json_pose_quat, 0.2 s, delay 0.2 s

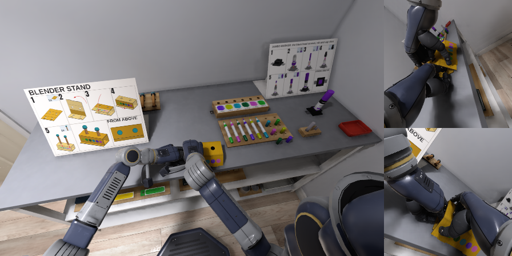R 441 -60 45, 25 -1 -97, 97 -5 25, 49, tips 14 12 125, 15 107 123, 6 44 74, -10 40 66, -21 39 60. L 439 -7 -7, 12 -23 -97, -20 95 -25, 0, tips 27 -76 98, 22 -112 122, 5 -40 64, -13 -113 120, -21 -38 54. Base. Head -11 51. Camera 105 -13 648, 62 -12 -78, -18 -98 0
{"right": {"position": [0.441, -0.060, 0.045], "rotation": [0.091, 0.720, 0.682, 0.088], "gripper": 0.049, "thumb": [0.014, 0.012, 0.125], "index": [0.015, 0.107, 0.123], "middle": [0.006, 0.044, 0.074], "ring": [-0.010, 0.040, 0.066], "little": [-0.021, 0.039, 0.060]}, "left": {"position": [0.439, -0.007, -0.007], "rotation": [0.047, -0.110, 0.985, -0.123], "gripper": 0.000, "thumb": [0.027, -0.076, 0.098], "index": [0.022, -0.112, 0.122], "middle": [0.005, -0.040, 0.064], "ring": [-0.013, -0.113, 0.120], "little": [-0.021, -0.038, 0.054]}, "base": [0.000, 0.000, 0.000], "head": [-0.186, 0.889]}

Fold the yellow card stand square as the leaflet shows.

{"right": {"position": [0.438, -0.059, 0.044], "rotation": [0.086, 0.720, 0.683, 0.084], "gripper": 0.033, "thumb": [0.018, 0.024, 0.124], "index": [0.015, 0.097, 0.126], "middle": [0.006, 0.043, 0.074]}, "left": {"position": [0.437, -0.008, -0.023], "rotation": [0.053, -0.110, 0.980, -0.154], "index": [0.021, -0.095, 0.128], "ring": [-0.013, -0.113, 0.119]}, "head": [-0.188, 0.889]}
